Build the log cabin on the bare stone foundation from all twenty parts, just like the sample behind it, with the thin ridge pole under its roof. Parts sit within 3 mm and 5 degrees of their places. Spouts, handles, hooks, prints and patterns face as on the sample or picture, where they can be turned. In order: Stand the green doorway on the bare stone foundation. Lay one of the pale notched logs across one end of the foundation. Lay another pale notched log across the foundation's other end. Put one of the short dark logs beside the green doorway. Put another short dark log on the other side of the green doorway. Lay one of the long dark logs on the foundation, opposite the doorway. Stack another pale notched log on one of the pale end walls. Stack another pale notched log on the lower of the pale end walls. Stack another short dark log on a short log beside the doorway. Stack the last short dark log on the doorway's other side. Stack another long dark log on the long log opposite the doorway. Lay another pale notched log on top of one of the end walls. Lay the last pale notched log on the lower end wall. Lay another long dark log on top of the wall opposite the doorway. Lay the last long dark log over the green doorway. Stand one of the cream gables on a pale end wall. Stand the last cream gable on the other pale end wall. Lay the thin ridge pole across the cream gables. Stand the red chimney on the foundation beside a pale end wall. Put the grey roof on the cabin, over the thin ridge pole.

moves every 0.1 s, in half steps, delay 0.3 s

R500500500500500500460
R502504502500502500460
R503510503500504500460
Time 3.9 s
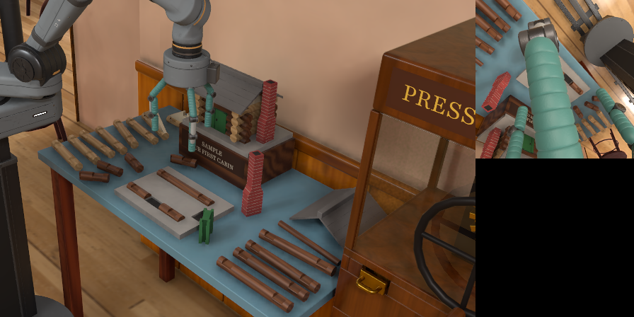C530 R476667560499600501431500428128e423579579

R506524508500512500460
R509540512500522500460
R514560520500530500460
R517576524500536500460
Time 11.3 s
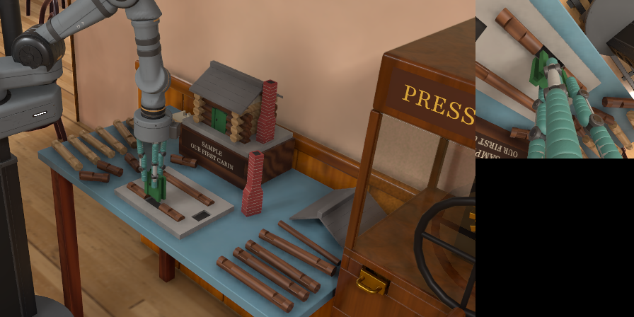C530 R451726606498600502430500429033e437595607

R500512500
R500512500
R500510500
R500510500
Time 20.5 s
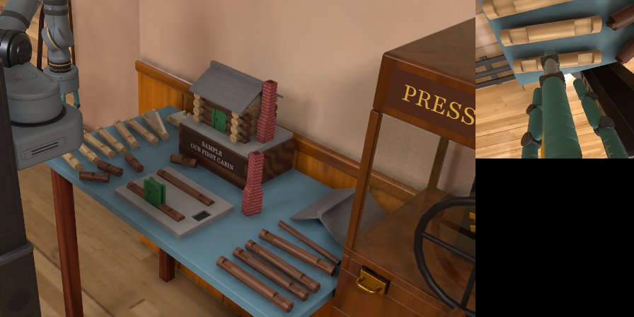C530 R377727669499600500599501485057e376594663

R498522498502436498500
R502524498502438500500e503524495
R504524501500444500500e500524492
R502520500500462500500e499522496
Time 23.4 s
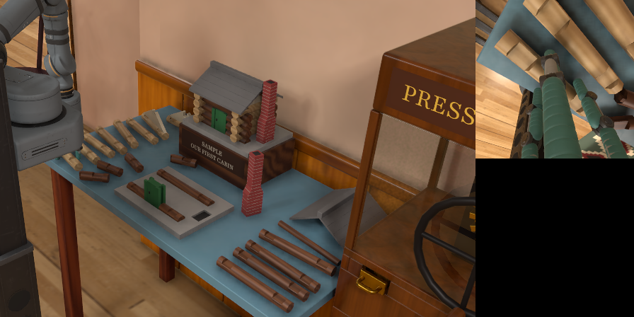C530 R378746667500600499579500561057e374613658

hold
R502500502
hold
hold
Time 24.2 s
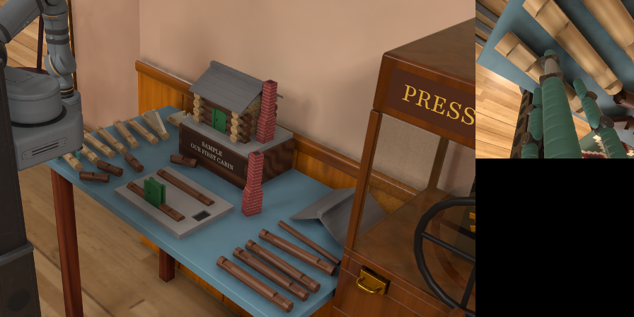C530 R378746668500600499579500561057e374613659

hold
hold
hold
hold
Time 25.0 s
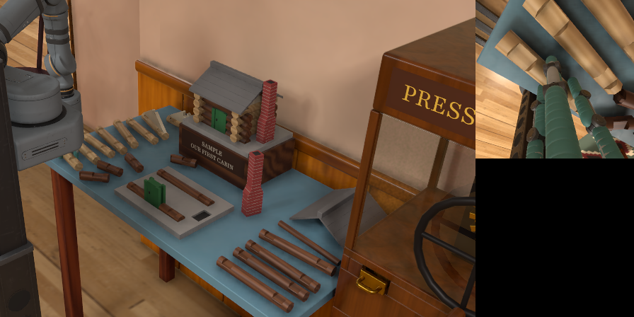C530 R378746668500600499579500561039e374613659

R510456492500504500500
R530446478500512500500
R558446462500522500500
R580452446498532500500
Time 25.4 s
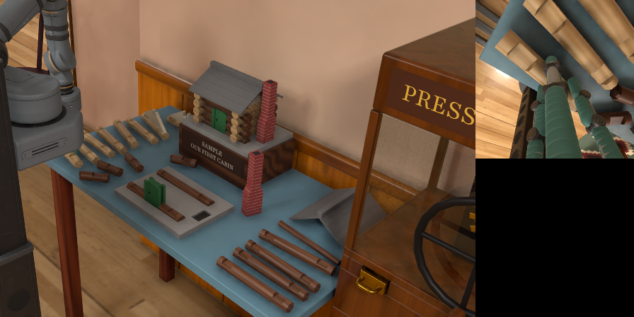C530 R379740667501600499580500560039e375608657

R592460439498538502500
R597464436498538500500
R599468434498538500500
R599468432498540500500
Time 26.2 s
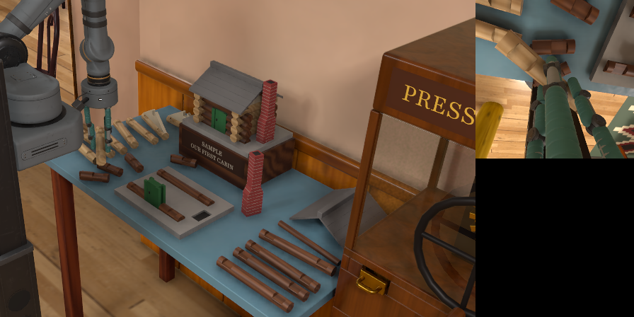C530 R412723644500600500599500517039e402592640

R601478433498540498500
R603486433498540500500
R603492433498542500500
R601498433500542498500
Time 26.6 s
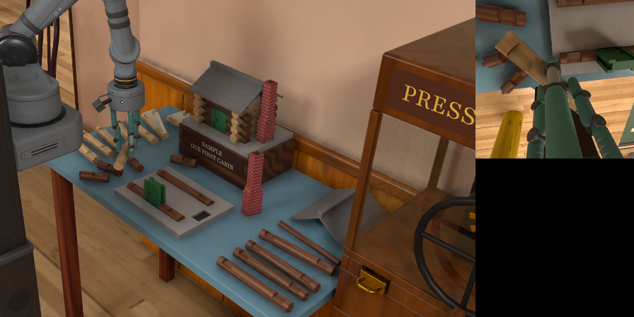C530 R434718630500600500599500486039e414588627

R599504432500540498500
R597514434498538498500
R594528437498538498500
R580546446500532498500
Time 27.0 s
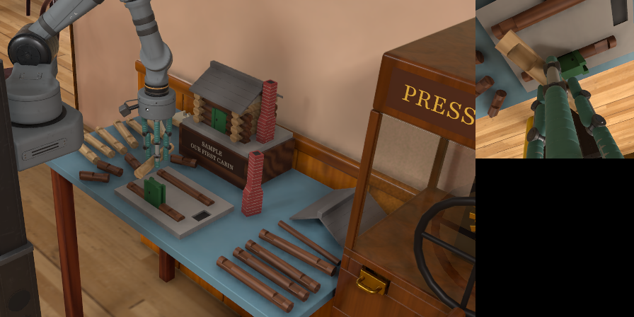C530 R458717614500600499589500454039e431590615

R561566458501524496500
R543570473499516496500
R523554487498510498500
R511532496
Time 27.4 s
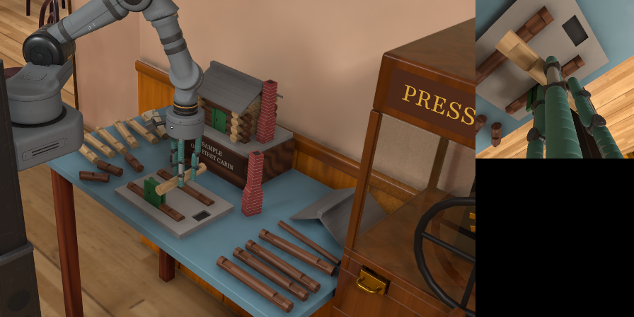C530 R474725603499600499576500435039e444597609

hold
R500502502500500498500
hold
hold
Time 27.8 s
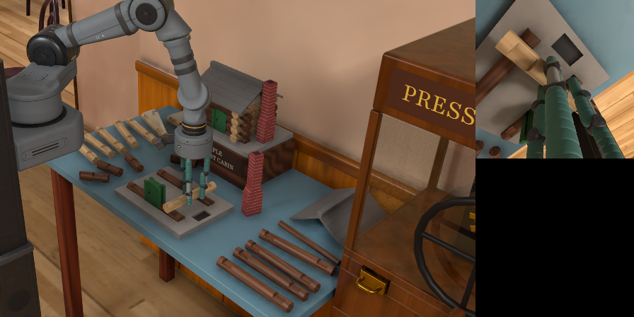C530 R479735600500600498572499430039e452608606

R496502507502500502500
R495506513
R498516510
R499524504e502522500
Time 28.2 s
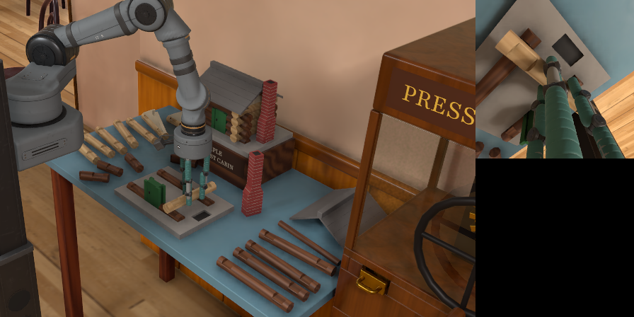C530 R479735601501600499572499430039e452608606

R500524500
R500520500
R500516500
R500512500
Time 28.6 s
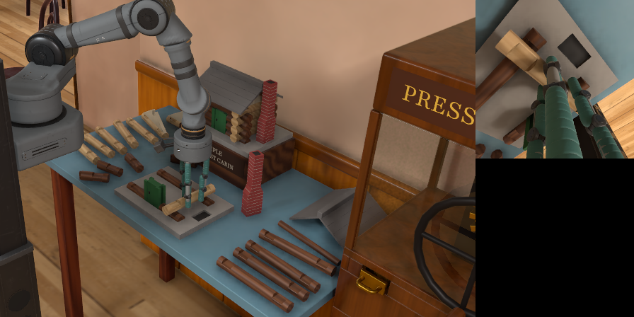C530 R478739602499600499572500430039e453611607

R500506500
hold
hold
R500502500500500500515
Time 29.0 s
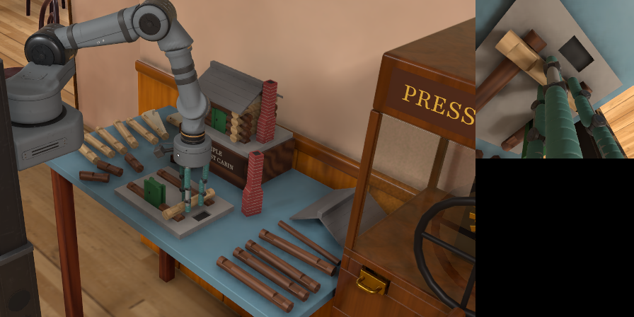C530 R478742602499600499572500430039e454614607

hold
hold
hold
hold
hold
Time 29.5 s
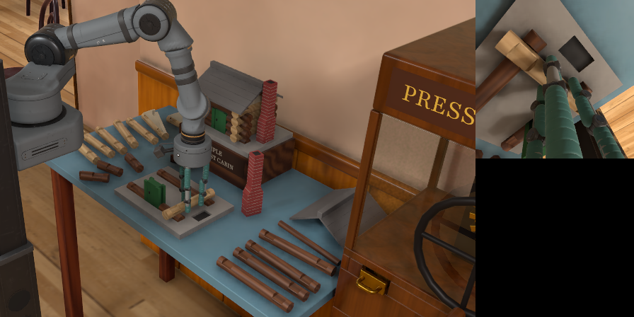C530 R478742602499600499572500430046e454614607

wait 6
R498494500
R498484500
R497466503500498500500
R493454513500494500500
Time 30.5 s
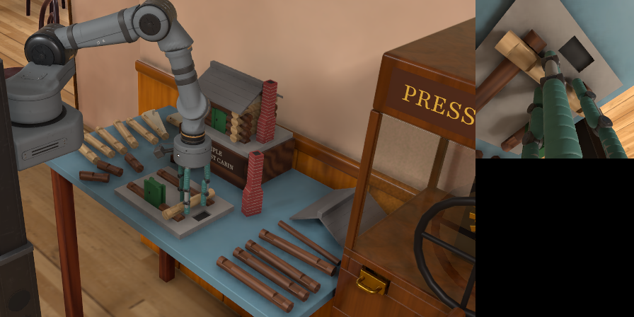C530 R478742602499600499572500430054e454614607

R479456538500486500500
R463464563500480502500
R452476586500472502500
R447484597500468500500
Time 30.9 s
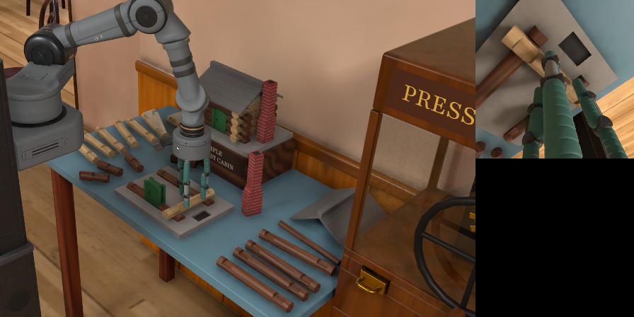C530 R477734604500600499574499433054e449606610

R444490602502466500500
R442494602502466500500
R443496600500466500500e450496569
R443498600500466502500e448502568
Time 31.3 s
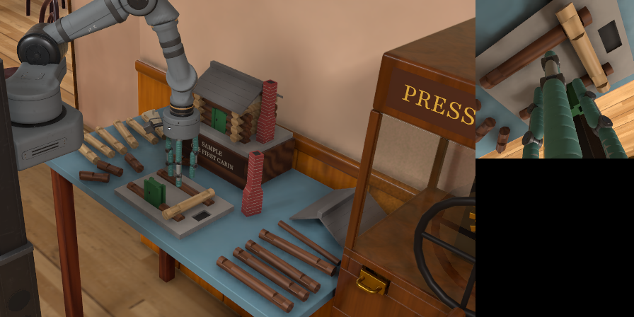C530 R467729623500600499586499450054e440601623

R442500602502466502500
R444502602502464500500
R445504600502466500500
R444506602502466500500
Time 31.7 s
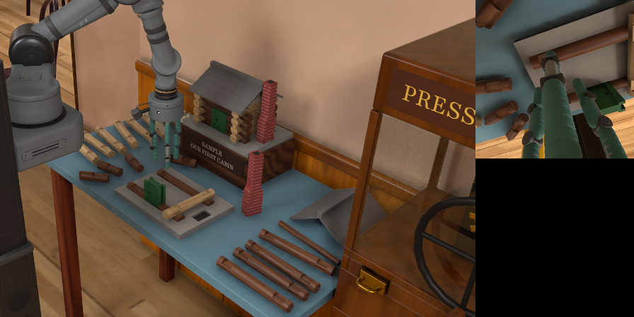C530 R456728642500600499595500470054e432601634

R442508602500466500500
R443508600500466500500
R445510600502466500500
R445512600502466500500
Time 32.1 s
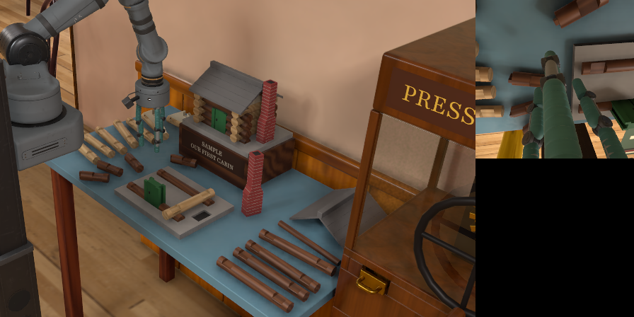C530 R442729666500600499600500499054e419603653

R443514600502466500500
R443516598502466500500e454536551
R448518593502468500500e457542546
R455518582502472500500
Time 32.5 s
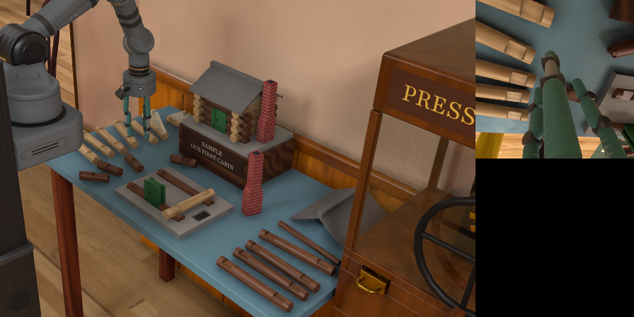C530 R430732687500600498597500525054e409608666

R469518557502482500500
R484514533502490500500
R495508513
R500502502
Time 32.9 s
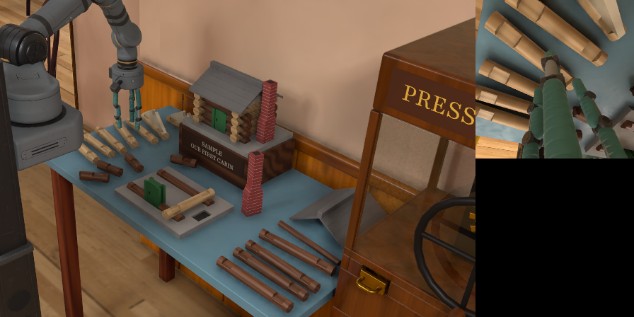C530 R419736706501600498589500546054e401616675

R500500500502500500500
hold
R500502500
R502518500
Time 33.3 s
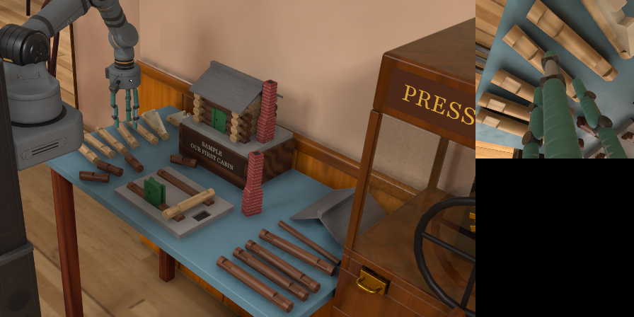C530 R417737709500600499588500548054e401617676

R502534500
R502536500
R500528500
R498520500
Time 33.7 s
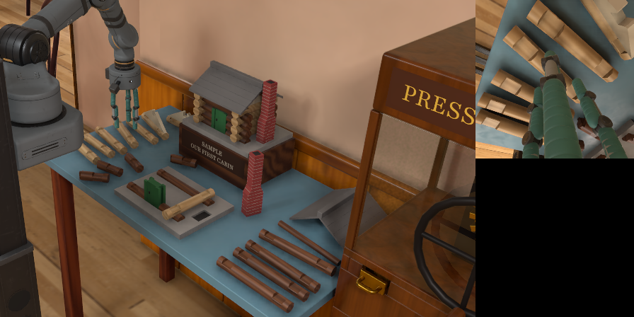C530 R417739709500600499588500548054e401618676

R500514500
hold
hold
hold
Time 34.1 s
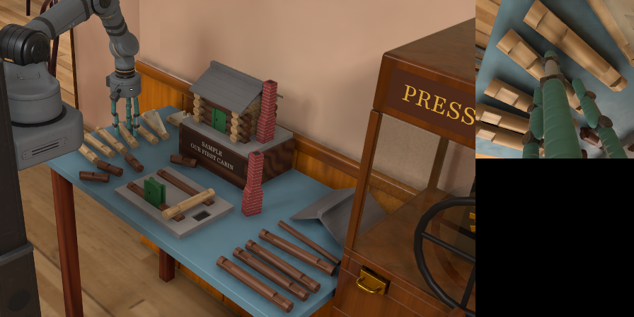C530 R417745709500600499588500548054e402623678

hold
R500500502500500500475
hold
R500500500
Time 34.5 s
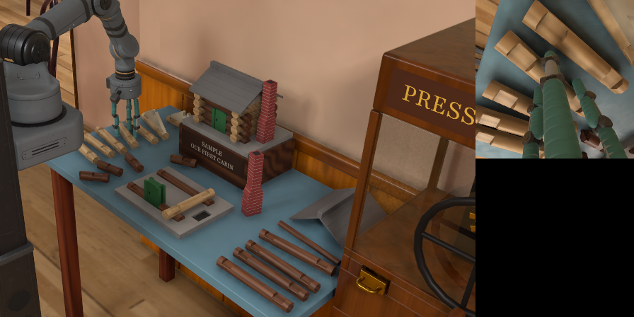C530 R418746709500600499588500548054e402624678

hold
hold
hold
hold
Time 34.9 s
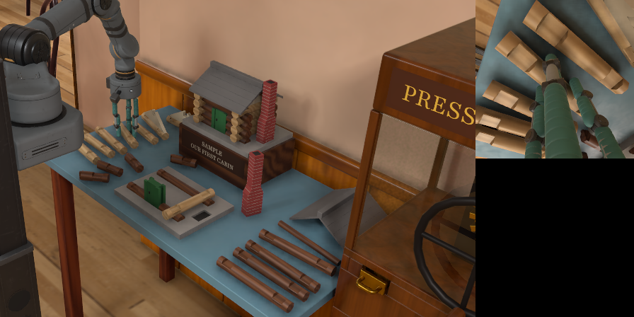C530 R418746709500600499588500548040e402624678

hold
R500496500
R500490500
R501476496
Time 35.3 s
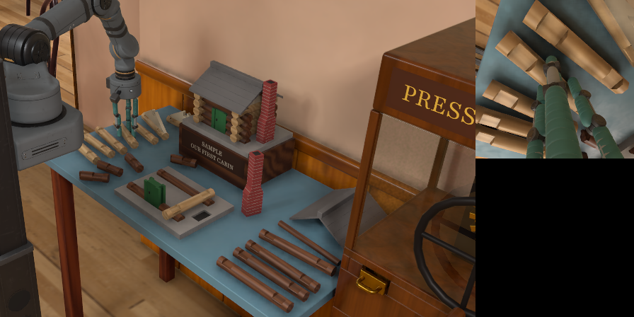C530 R418746709500600499588500548039e402624678

R502458492500502500500
R510448476500512500500
R520448449500524502500
R532458423500536502500
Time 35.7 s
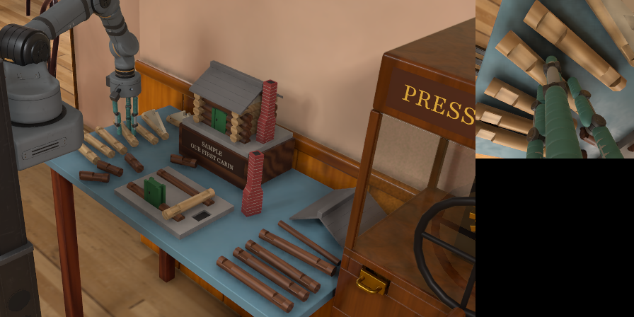C530 R418742708500600499588500548039e402619677

R538468406500544502500
R542478397498548500500
R543486393498548500500e530474439
R543492393498550502500
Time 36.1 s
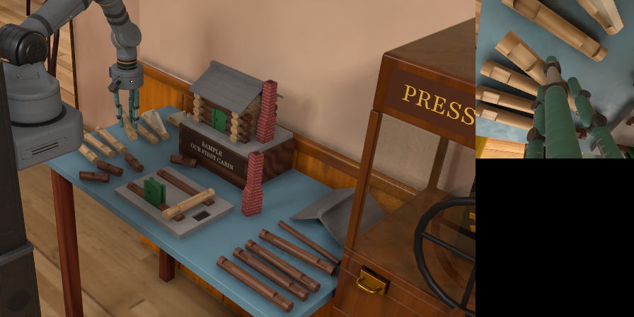C530 R423732696500600500596500529039e406608667

R541496392498550502500
R543500393498550500500
R545504393498550500500
R543508393498550502500
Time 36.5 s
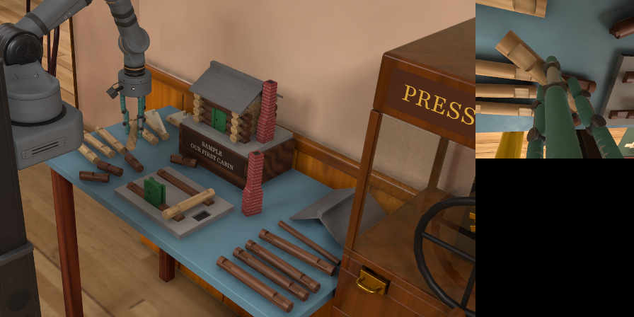C530 R431729676499600501600501497039e411603656

R543512393498548502500
R542516397498546500500
R538518404498544500500e539514435
R529518425498536500500
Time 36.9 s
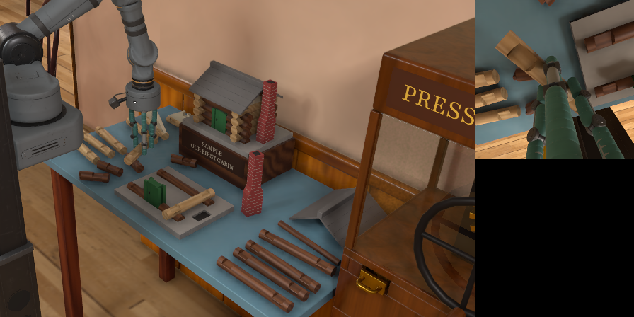C530 R440730653499600500592501461039e421601643

R517516453498522500500
R509512477498510500500
hold
hold
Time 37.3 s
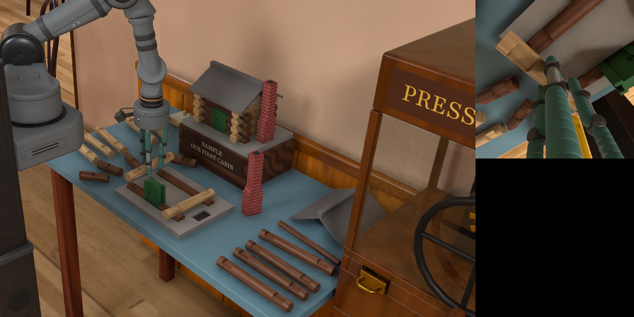C530 R448734632499600500573501432039e432604628

hold
R500502500
R500508498498500500500
R500518498
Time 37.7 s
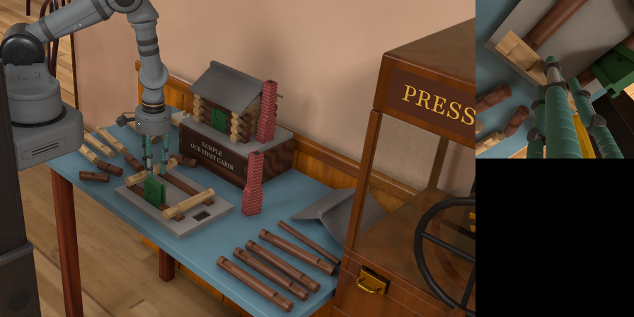C530 R449735631499600500572500430039e432604627

R500528500
R500528500
R500522500
R500512500
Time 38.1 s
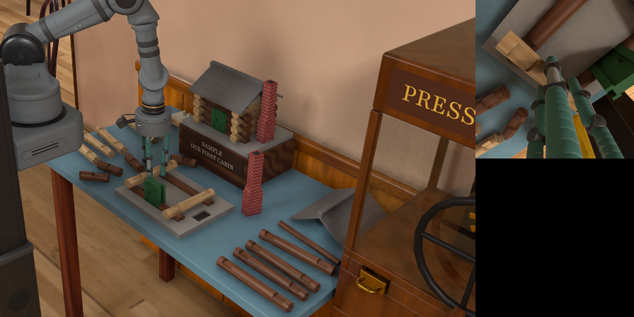C530 R449737630499600499572500430039e433606628

hold
hold
R500500500
hold
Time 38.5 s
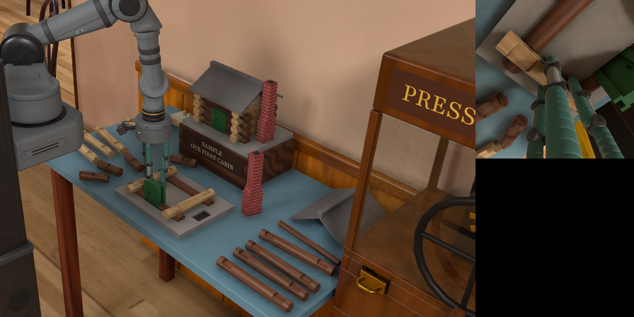C530 R449742630499600499572500430039e435610628

hold
hold
R500500500500500500515
hold
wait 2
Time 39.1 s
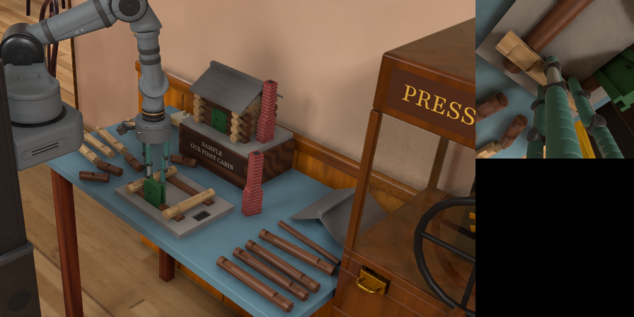C530 R449742630499600499572500430039e435610628

hold
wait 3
R500494500
R500484500
R500466502500498500500
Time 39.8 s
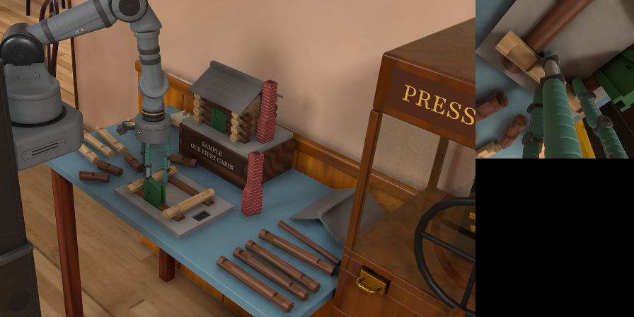C530 R449742630499600499572500430054e435610628

R499452504500494500500
R491452514500482500500
R486460527500468500500
R477476540500454502500
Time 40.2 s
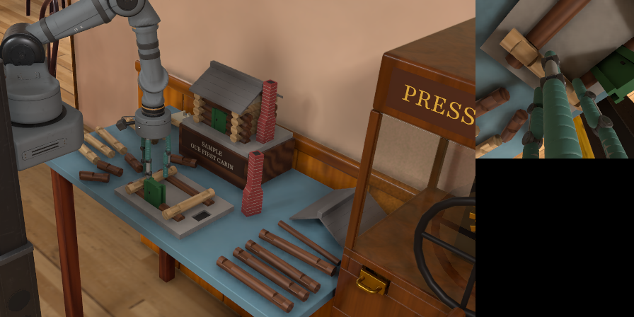C530 R449735631499600499573500432054e432604628

R472490549500442502500
R472500553500436502500
R472504553502436500500
R472510551502438500500e478508536
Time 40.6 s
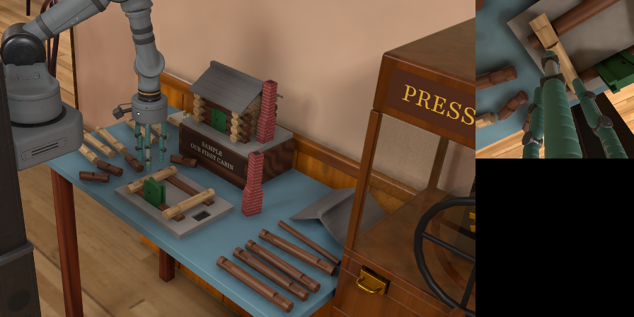C530 R444729639499600499591500459054e427599634

R472512551500438500500
R472516553500438500500
R472520551500438500500
R475522548502442500500
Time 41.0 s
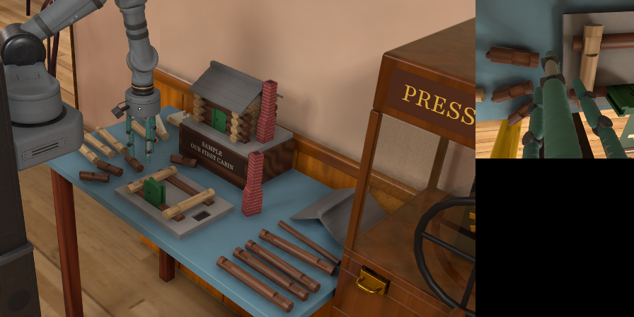C530 R438731650500600499600500506054e422600642

R476522542502448502500
R483520529500464500500
R492516517500482500500e491516512
R496508507502494500500
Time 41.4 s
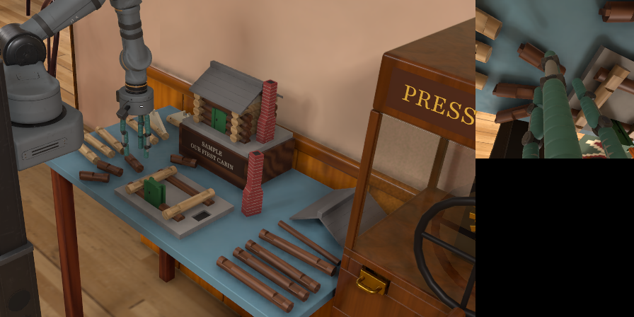C530 R433735659500600499590501543054e420603649

R498502502502498500500
hold
R500500500
hold
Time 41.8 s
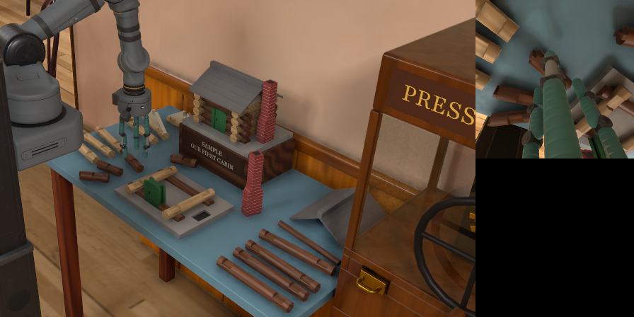C530 R431738662499600499583501555054e419606653

R500508500
R498518500500500498500
R498520500
R500518500
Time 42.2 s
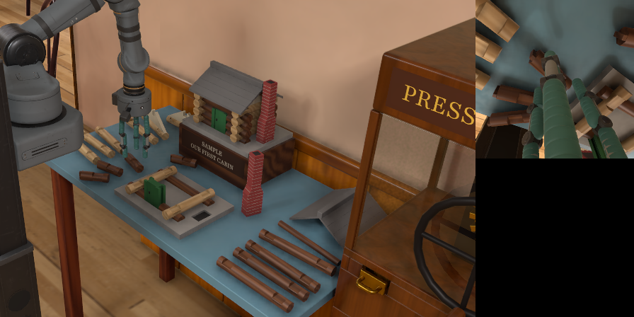C530 R431738662500600499583501555054e419606653

R502520500
R502520500
R500512500
hold
